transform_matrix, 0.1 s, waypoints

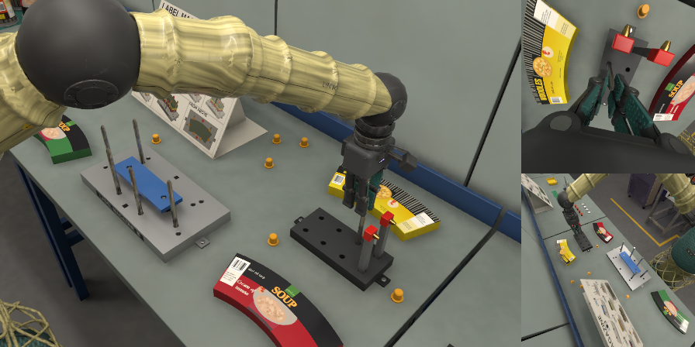R 873 -480 138, 0 0 -100, -98 -18 0, 12. Base. Camera 341 -927 784, 42 63 -65, 83 -55 1
matrix: 0.180 -0.984 -0.003 0.873 -0.984 -0.180 0.003 -0.480 -0.004 0.003 -1.000 0.138; gripper: 0.012
base: 0.000 0.000 0.000

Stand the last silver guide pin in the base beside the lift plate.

matrix: 0.184 -0.983 -0.002 0.873 -0.983 -0.184 -0.004 -0.481 0.003 0.002 -1.000 0.140; gripper: 0.000
base: 0.001 0.000 0.000
